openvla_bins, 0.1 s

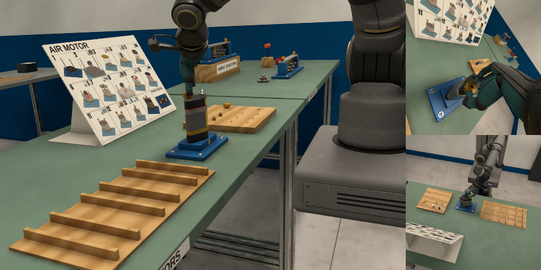R -32 -90 885, 5 95 29, -5 -29 96, 11, tips 14 22 91, 15 54 92, 6 38 53. Base. Camera 306, -5 -96 -29

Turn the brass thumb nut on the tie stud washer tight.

128 128 128 130 166 140 0 128 128 128 128 128 128 128 128 128 128 128 128
